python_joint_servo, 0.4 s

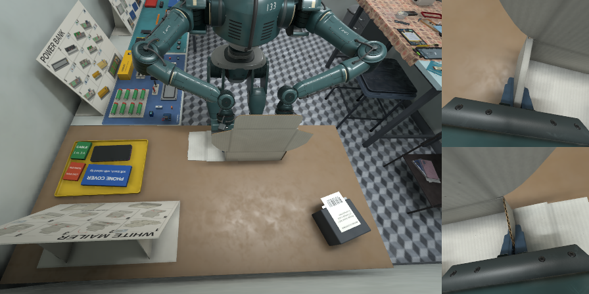R joints 85 32 -109 106 -132 66 -92, 504 -105 19, 48 1 -87, 2 -100 0, 2. L joints 87 36 -112 112 -135 67 -87, 487 125 23, 51 0 -86, 1 -100 1, 9. Torso joints 360. Base. Camera 919 -165 726, -51 5 -86, 4 100 4
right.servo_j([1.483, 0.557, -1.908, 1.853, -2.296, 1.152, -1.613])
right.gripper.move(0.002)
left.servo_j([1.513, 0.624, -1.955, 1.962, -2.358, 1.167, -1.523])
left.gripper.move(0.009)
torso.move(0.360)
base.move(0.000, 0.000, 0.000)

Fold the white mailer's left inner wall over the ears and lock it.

right.servo_j([1.468, 0.555, -1.919, 1.848, -2.328, 1.145, -1.597])
right.gripper.move(0.000)
left.servo_j([1.515, 0.625, -1.949, 1.972, -2.375, 1.166, -1.511])
left.gripper.move(0.000)
